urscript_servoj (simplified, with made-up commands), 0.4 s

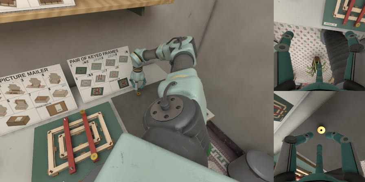R joints 61 87 -89 75 -104 73 -19, 323 -668 81, 0 0 -100, -97 26 0, 40, tips 0 -28 146, 24 14 147, -24 15 146. L joints 109 27 -94 108 -108 109 -45, 443 85 346, 0 0 -100, 0 -100 0, 142, tips 0 82 147, 71 -41 147, -71 -41 147. Torso joints 506. Base. Head -65 44. Camera 59 -78 685, 30 -65 -70, -91 -42 0
right: servoj([1.0623, 1.5137, -1.5551, 1.3095, -1.8195, 1.2755, -0.3267])
right: rq_move(183)
right: set_thumb([0.000, -0.028, 0.146])
right: set_index([0.024, 0.014, 0.147])
right: set_middle([-0.024, 0.015, 0.146])
left: servoj([1.8957, 0.4722, -1.6386, 1.8763, -1.8814, 1.8972, -0.7861])
left: rq_move(0)
left: set_thumb([0.000, 0.082, 0.147])
left: set_index([0.071, -0.041, 0.147])
left: set_middle([-0.071, -0.041, 0.147])
set_torso([0.506])
set_base([0.000, 0.000, 0.0000])
set_head([-1.1415, 0.7717])

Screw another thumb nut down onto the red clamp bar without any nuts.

right: servoj([1.0151, 1.4929, -1.5734, 1.2626, -1.7642, 1.1982, -0.3785])
right: set_thumb([0.000, -0.029, 0.146])
left: servoj([1.8959, 0.4730, -1.6383, 1.8777, -1.8813, 1.8973, -0.7855])
set_base([0.000, 0.000, -0.0004])
